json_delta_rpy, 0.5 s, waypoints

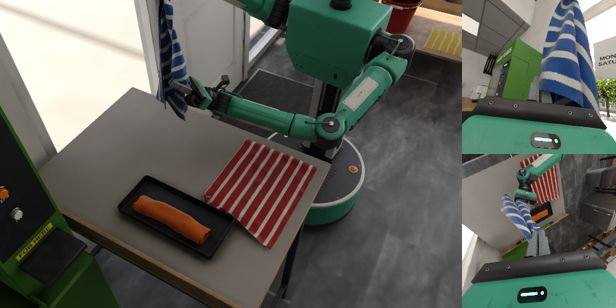R 649 -266 1404, 22 38 -90, 4 92 40, 2. L 713 -229 1152, 65 -36 66, -48 -87 0, 2. Base. Camera 1408 500 1941, -54 -39 -75, -59 81 0

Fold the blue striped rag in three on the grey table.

{"right": {"position": {"x": -5.9, "y": -10.4, "z": -11.5}, "rotation": {"roll": -0.1, "pitch": -0.6, "yaw": -0.5}, "grip": 0.00}, "left": {"position": {"x": -13.7, "y": 13.2, "z": -6.2}, "rotation": {"roll": 4.8, "pitch": 1.5, "yaw": -2.5}, "grip": 0.00}}
